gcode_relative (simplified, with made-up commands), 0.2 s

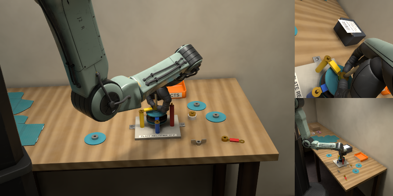R 440 216 922, -1 5 -100, -10 99 5, 6, tips 23 37 128, 24 71 131, 8 53 79, -14 50 71. Base. Camera -135 -673 1528, 46 76 -47, 84 -54 -5

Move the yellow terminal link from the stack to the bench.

G91 G1 X0.1 Y-0.1 Z17.2 A0.0 B0.0 C0.0 S0.0
M100 (middle) 0.0 0.0 -1.5
M100 (ring) 0.0 0.8 -2.4
